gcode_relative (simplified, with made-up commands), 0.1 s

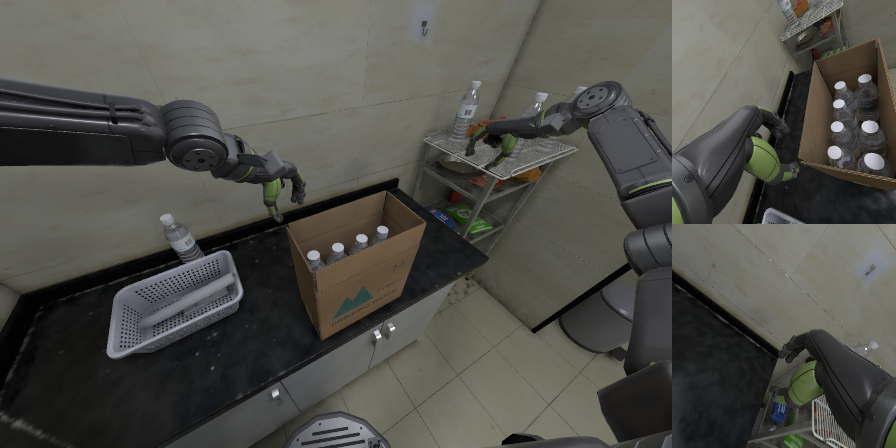R 623 -475 1154, 23 12 -97, 88 41 26, 47, tips 15 16 124, 23 78 126, 7 78 125, -10 40 66, -21 39 59. L 487 42 1143, 5 -7 -100, -82 56 -8, 47, tips 15 -15 124, 24 -78 125, 6 -78 125, -10 -40 66, -22 -39 59. Base. Head -7 43. Camera 106 -13 1439, 73 -9 -68, -12 -99 0

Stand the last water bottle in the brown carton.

T2 G91 G1 X10.2 Y21.0 Z-0.6 A-0.3 B-0.4 C5.6 S47.3
